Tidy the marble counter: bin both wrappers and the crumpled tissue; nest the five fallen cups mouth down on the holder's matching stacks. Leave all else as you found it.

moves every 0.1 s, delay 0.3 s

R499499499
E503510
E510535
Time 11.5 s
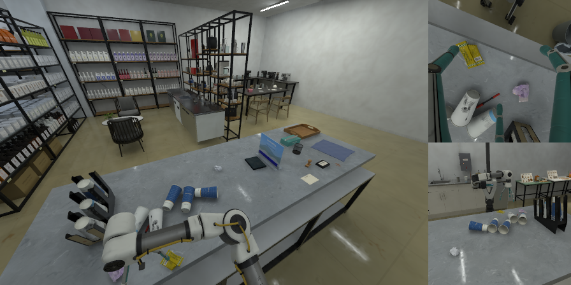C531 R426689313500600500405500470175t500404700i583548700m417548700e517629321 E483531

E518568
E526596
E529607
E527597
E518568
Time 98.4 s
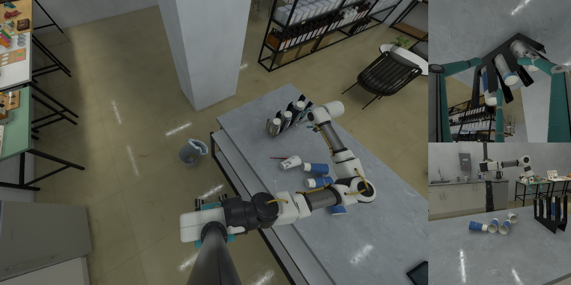C563 R649707393510592538420485558085t500451700i542524700m458524699e639653274 E491563

R474540449487482472500
R474541449487482472500
R474542450487482473500
R474542449487482473500
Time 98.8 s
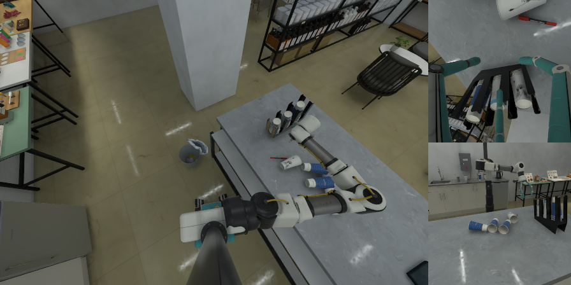C563 R643721373536589528410524537089t500449700i544525699m456525699e640650264 E491563

R475541449487482473500
R474542448487482472500
R475542449487482472500
R477544453488483475500
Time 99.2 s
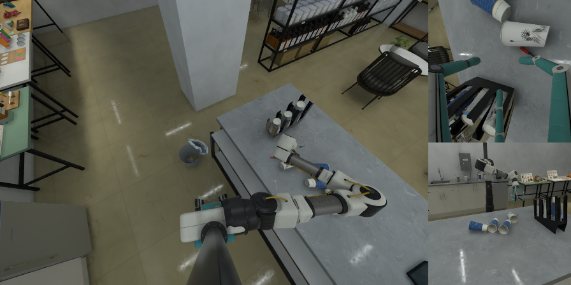C563 R636735356557578526418556512089t500449700i544525699m456525699e641649264 E491563

R480546459490486478500
R486549472494490485500
R492550484
R497540494499498497500
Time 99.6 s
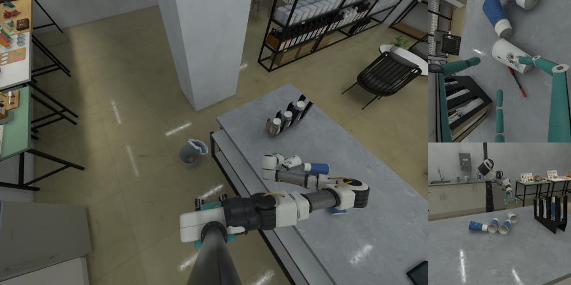C563 R629749340574561529440579487089t500449700i545525699m456525699e640658272 E491563

R499529497499500499500
R499514499
hold
R499500499
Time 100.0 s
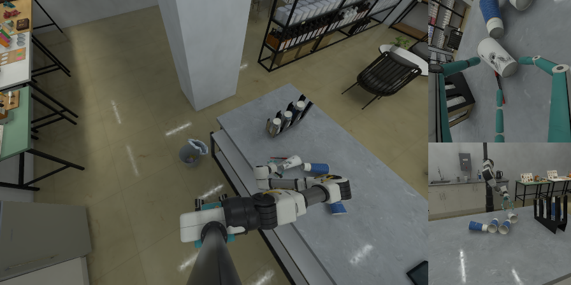C563 R627764335578554532450584480089t500449700i544525699m456525699e637671278 E491563

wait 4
R499499500
hold
hold
hold
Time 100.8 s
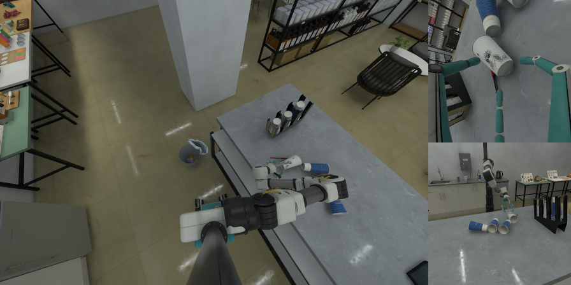C563 R627767335578554532450584480089t500449700i545525699m456525699e636674280 E491563

R508505503
R518511506
R526516509
R527517509
R523514507
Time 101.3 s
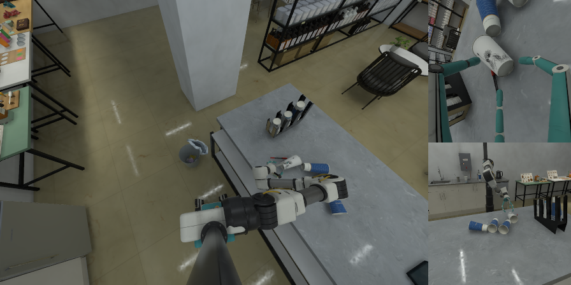C563 R628767335578554532449584480089t500449700i544525699m456525699e636674280 E491563

R518511505t500503500i497499500m503498500
R510506503t500508500i493496500m507496500
R504502501t500512500i490494500m510494500
Rt500512500i490494500m510494500
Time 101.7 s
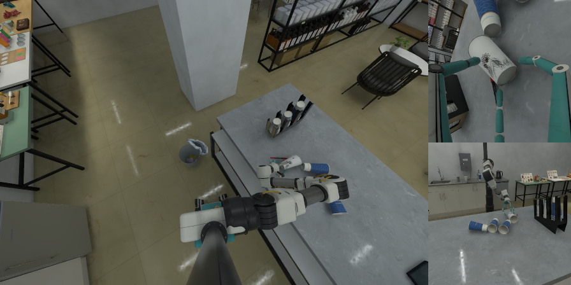C563 R637773339578554531450584480089t500449700i545525699m456525699e636673279 E491563

Rt500512500i490494500m510494500
Rt500499500i490494500m499500500
Rt500503499i495497499m505497499
Rt500508498i491495498m511494498
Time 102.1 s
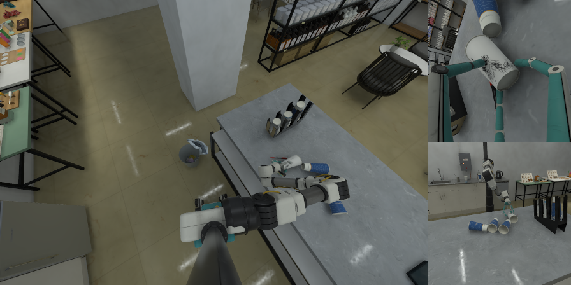C563 R639775340578554532450584480068t500460700i535520700m465520699e636673279 E491563

R499497499t500512498i491495497m516493497
R499485499i489495497
R499470499i489494497
R499455499t500507499i488495498
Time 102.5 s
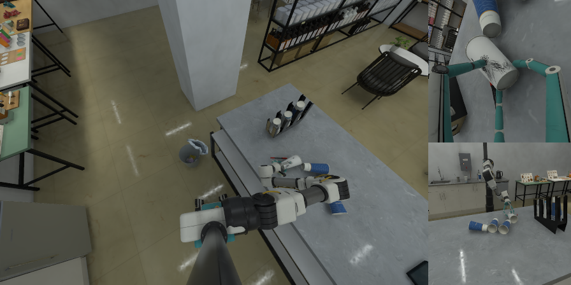C563 R639775340578554532450584480065t500461699i532518700m465519700e636673279 E491563

R499447499i487495497
R499446499t500501500i486497498m513496498
R499450499500500500500t500501500
R499461498i486498498m513497498
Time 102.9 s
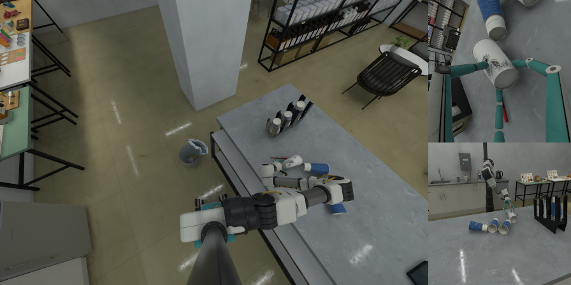C563 R639770339578554532450584480058t500467698i532517699m468518699e638668276 E491563

R499473499m513498498
R499486499
hold
R499497499i488498498
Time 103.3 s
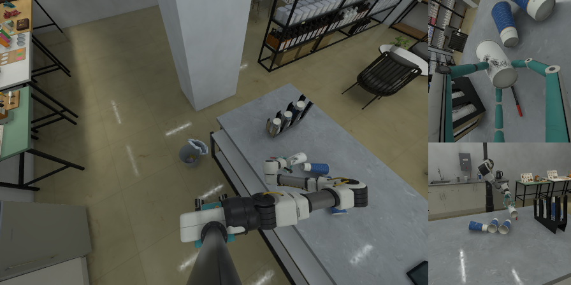C563 R639751340577555532449584480055t500468698i531516699m469516699e640657271 E491563

Rm513498498
hold
R499498500i488498497m513498497
R498492504502503504500i487498497
R498485509504506508500
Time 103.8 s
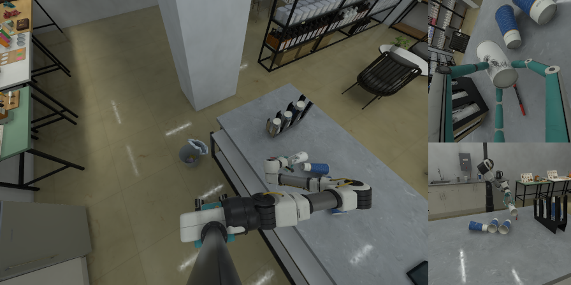C563 R639748340578555532449584480054t500469698i530517699m470517699e640656270 E491563

R497475514506509514500t500499500e503482483
R497467519508512519500i488499498e502481477
R497461523510514523500t500503499i492496498m508496498e502479473
R497457526511516526500
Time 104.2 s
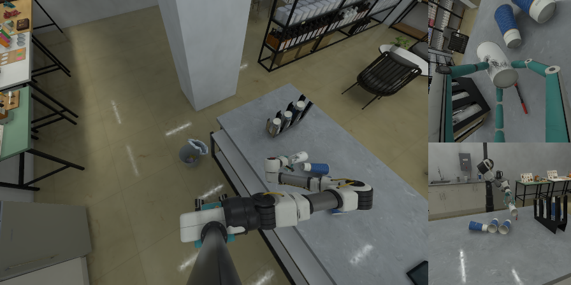C563 R639746341576557530446582482053t500469698i529516699m470517699e640654269 E491563

R498455528511517527500
R498454528511517527500t500502500
R498454528512517527500i491497499
R497455527512517527500
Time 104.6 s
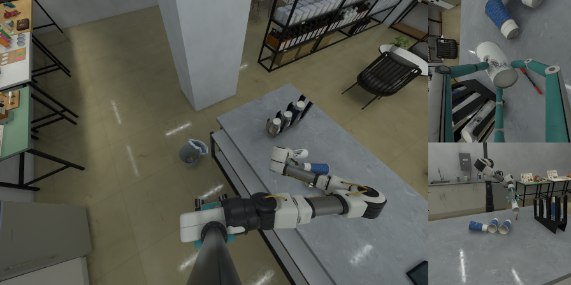C563 R638737347567569526429570497053t500469698i530516698m470516698e641648262 E491563

R497455527512517527500i491498499
R497455527512517527500i491498498
R497455527512517528500m509498499
R497456526512517528500
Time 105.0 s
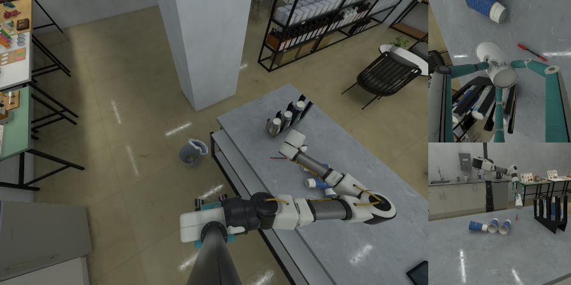C563 R636722358545586525411539524053t500468698i529515699m470516698e641646257 E491563

R497456527512517527500
R495458530511516526500
R487463541510514523500
R478471553508512519500
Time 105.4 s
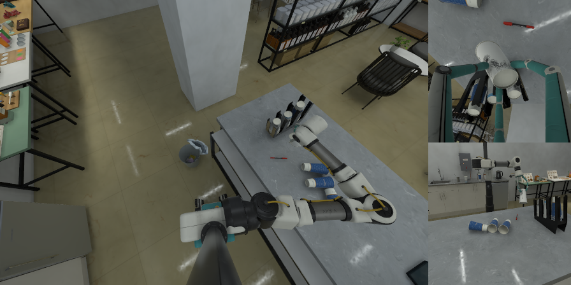C563 R634707368521593531411505546053t500469698i529516699m470516699e641646256 E491563

R469481562506508512500
R464490565503504506500
R465496558
R469498548i491498498e485512555
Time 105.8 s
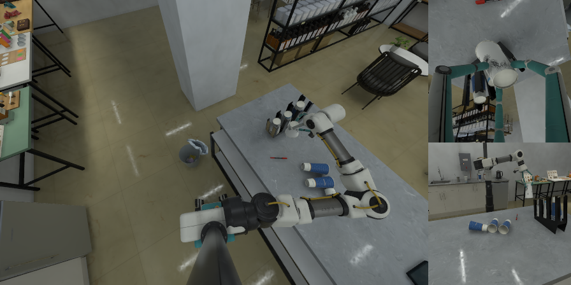C563 R629695382501592540424475559053t500469698i529516699m470516699e640649264 E491563

R477498534m510498498e488507538
R485498521e492503524
R492498509
hold
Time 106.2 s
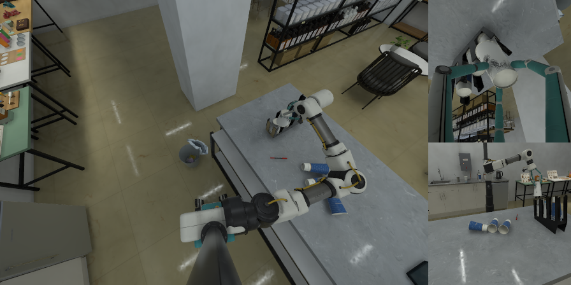C564 R618693402497591542427470561053t500469698i529516699m470516699e636655285 E491563

R498498499i490498498
hold
hold
R501508500
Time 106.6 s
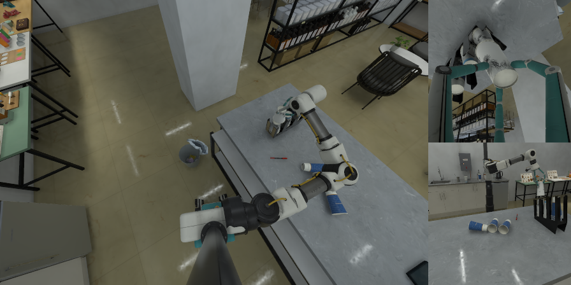C564 R615693408498591542427470561053t500469698i529516699m470516699e634656291 E491563

R504517500501500501500
R506525501
R507527502i490498498
R508532503
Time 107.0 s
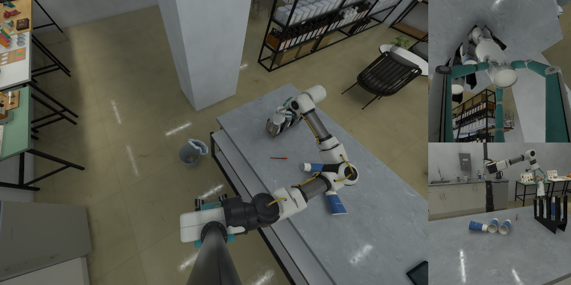C564 R615694408498590543427469561053t500469698i529516699m470516699e634656291 E491563

R508538504
R509542504m510498498
R509542504
R508538503
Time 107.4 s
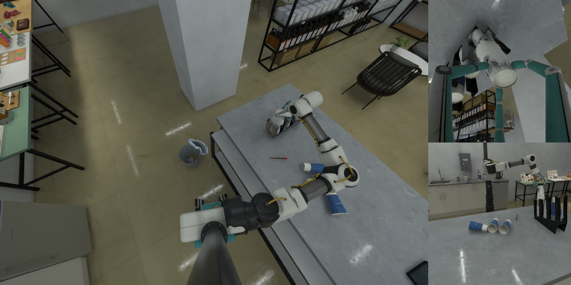C564 R617704409497590543427468561053t500469698i529516699m470516699e635657289 E491563

R506535503
R505533502
R505532502
R505527501
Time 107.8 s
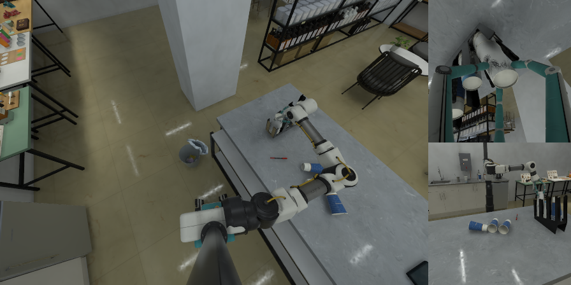C564 R621719411497590543427468561053t500469698i529516699m470516699e635659288 E491563

R504522501t500501500i492498499m509498499
R502514500i496499500m504499500
R501509500t500499500i499500500m501500500
R500505500t500498500i499500500m501500500
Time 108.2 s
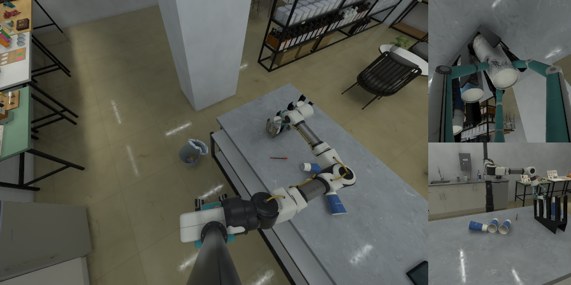C564 R623729412497590543427468561055t500469698i531517699m469517699e635661289 E491563

R500503500t500497500i499501499m500500499
Rt500497500i500501499m500501499
Rt500493500i503503499m497503499
Rt500493500i504503500m496504500
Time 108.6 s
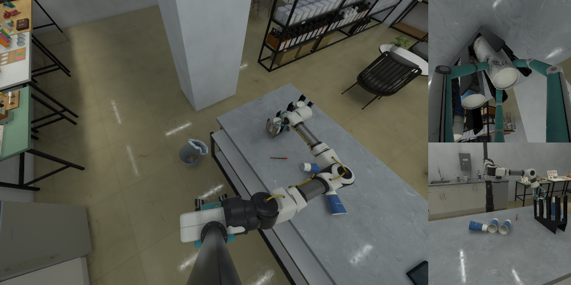C564 R624733413497590543427468561059t500468698i534518699m466518699e634662289 E491563

Rt500494501i504503501
Rt500497501i501501501m500500501
Rt500498501
hold
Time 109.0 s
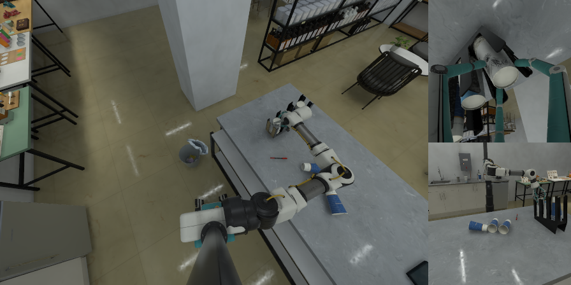C564 R624734413497590543427468561070t500460698i537521699m463521699e634662289 E491563

R496490497
R492475494
R491458488
R492446478
R502447462
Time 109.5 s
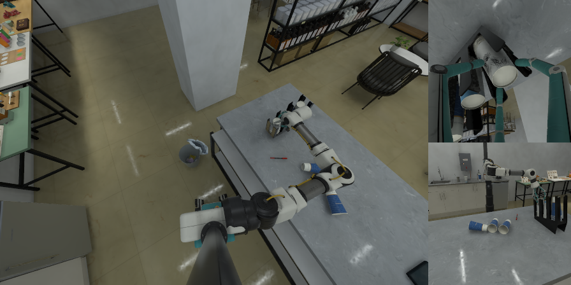C564 R623732413497590543427468561072t500458699i537522699m464521699e634662289 E491563

R515458444
R528474431497499498500t500494500i504502500m495503500
R536488425494497494500t500491500i507504500m492505500e511477439
R536503431489495487500
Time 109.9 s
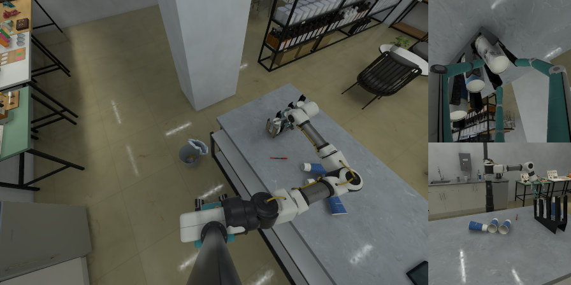C564 R622716405497590543427468561072t500458699i537522699m464521699e637658283 E491563

R533519443483493480500
R529531453479492475500
R527538460477491473500
R527539461477491472500
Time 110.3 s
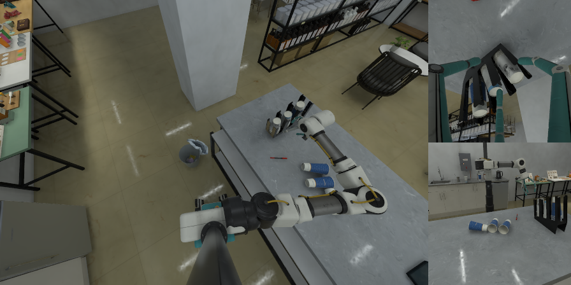C563 R634713382504593537423479560088t500449699i544525699m456525699e640649264 E491563

R527540461477491471500
R527540460478491471500
R526541461478491471500
R527541460478491471500
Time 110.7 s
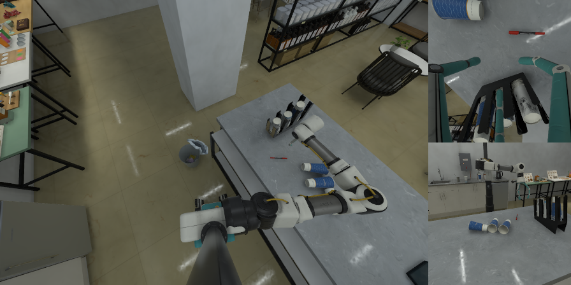C564 R646726366531594514417519552089t500449699i544525699m456526699e640649264 E491563

R526543460477491471500
R526544461478491472500
R525546463480492474500
R520549470484494479500
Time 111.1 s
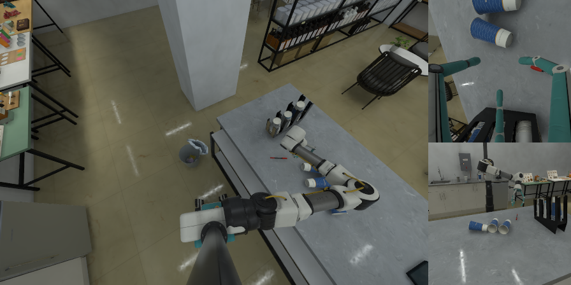C563 R658739351560580496425558533089t500449699i544525699m456526699e640652269 E491563

R512553480490496487500
R505548490
R501537496499499498500
R499522498
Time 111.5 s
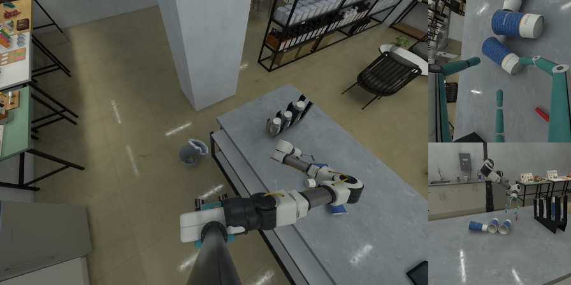C563 R668754339581558487443582511089t500449699i544525699m456526699e638661276 E491563

R498510498
hold
hold
hold
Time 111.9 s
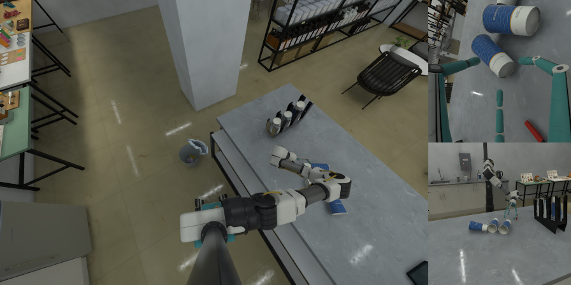C564 R669767338583554486446584508089t500449699i544525699m456526699e636670281 E491563

R509505498
R518511496
R527517495
R527518495
R523515495
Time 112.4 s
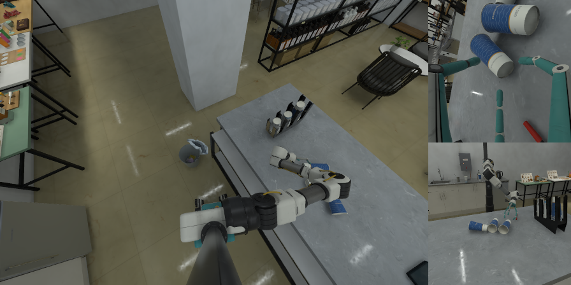C564 R669767338583555487446584508089t500449699i544525699m456526699e636670281 E491563

R517511495t500503500i497499500m502498500
R510505497t500508500i493496500m507496500
Rt500512500i490494500m510494500
Rt500512500i490494500m510494500
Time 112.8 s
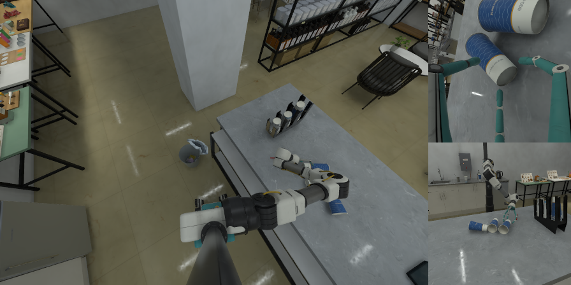C564 R678774337583555486446584508089t500449699i544525699m456526699e636671281 E491563

Rt500512500i490494500m510494500
Rt500499500i490494500m499500500
Rt500503499i497498499m504498499
Rt500507498i492496498m510494498
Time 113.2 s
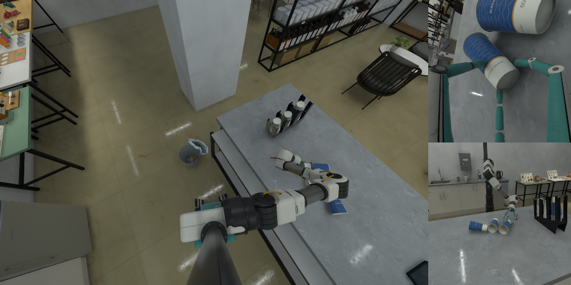C564 R681775336583555487446584508067t500460700i534520699m465520700e636672281 E491563

R499496499t500512498i491495497m516492497
R499484499i489494497
R499470499t500509499
R499455499i488494498
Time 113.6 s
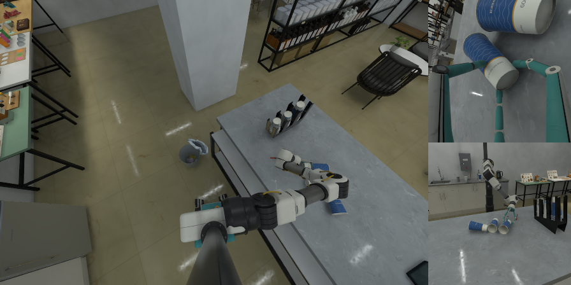C564 R681775336583555487446584508064t500462699i532518699m465520700e636672281 E491563

R499447498t500505499i487495498m513494497
R499445498i486496498m513496498
R499450498i486498498m514498498
R499461499
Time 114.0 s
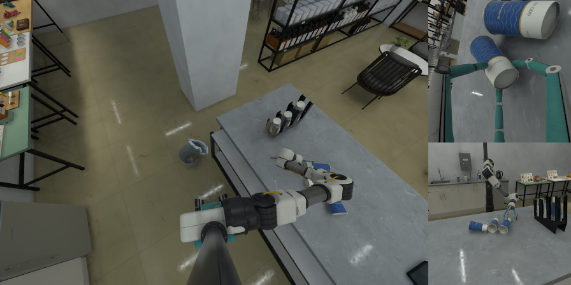C564 R681768336583555487446584508057t500468698i532516699m467517699e637667278 E491563

R499474499
R499486499t500501500i486498497
hold
R499497499m514498497
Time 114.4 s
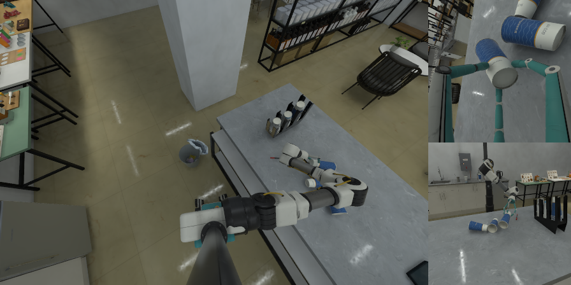C563 R681751336583555487446584509055t500469698i531516699m468517699e639658273 E491563

hold
hold
R498488506504503503500
R498477514508505506500
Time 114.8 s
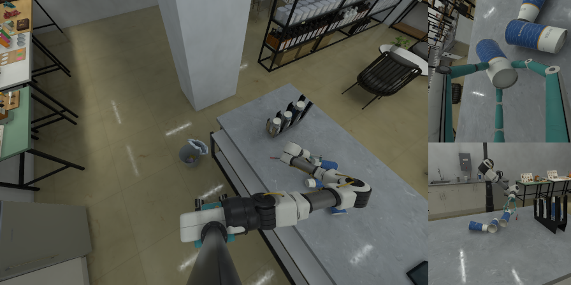C563 R681748336583555487446584508054t500469698i530517699m469517699e639656272 E491563

R497462524514509510500t500500501
R496453531518511514500e502490491
R496443538522513517500t500503499i491495498m509495498
R496437542524514519500
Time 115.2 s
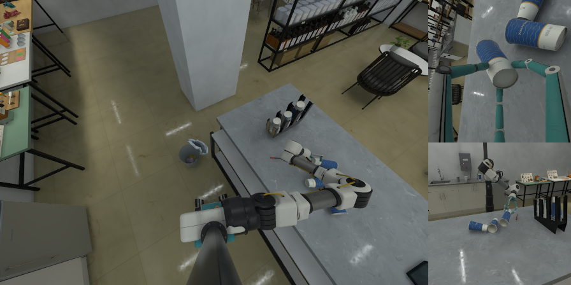C564 R681745338581557487444582513053t500469698i529517699m470517699e639655271 E491563

R496434544525515519500
R495434544525515520500i491497499
R495435544525515520500t500502500
R495435544525515520500m509497499
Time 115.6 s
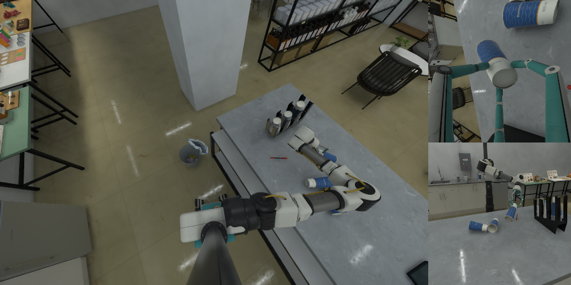C563 R679729351567574491434565539052t500470698i529515698m470516698e640651268 E491563

R495435543526516520500
R495436543526516520500i491498498
R495436542526516519500
R495437542525515519500e491502531
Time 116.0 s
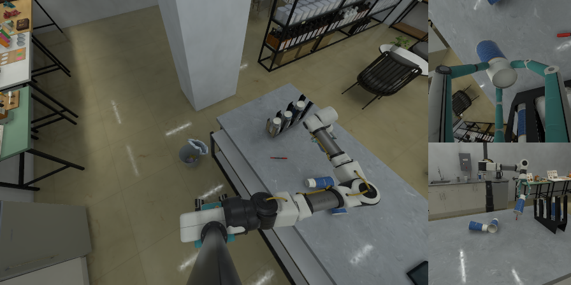C563 R676708367547588505432533565052t500469698i529515699m470516698e639652271 E491563

R494438543525515519500e489499533
R492441545524515519500m510497498
R485449551522513516500
R477459559518510513500m510498498
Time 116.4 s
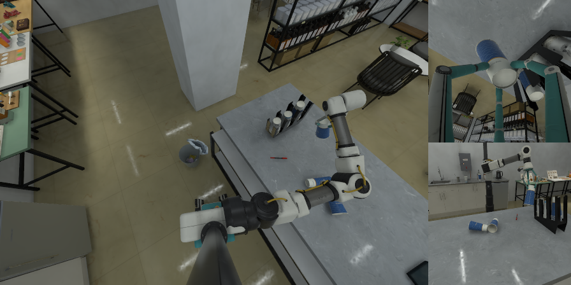C564 R674688383529593525443496582052t500469698i529515699m470516699e637654280 E491563

R468473566512507508500
R463484569
R463493562m509497498
R467496551i491498498
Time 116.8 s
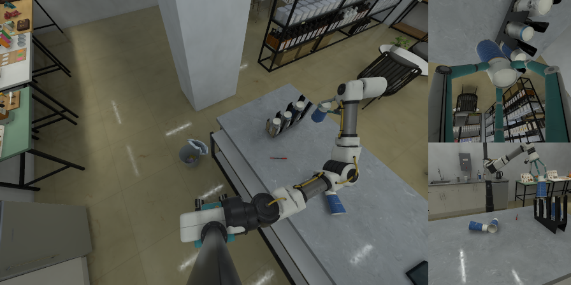C563 R669671402515588545460464584052t500469698i529515699m470516699e632654295 E491563

R476497535e475486529
R484497521
R492497509
hold
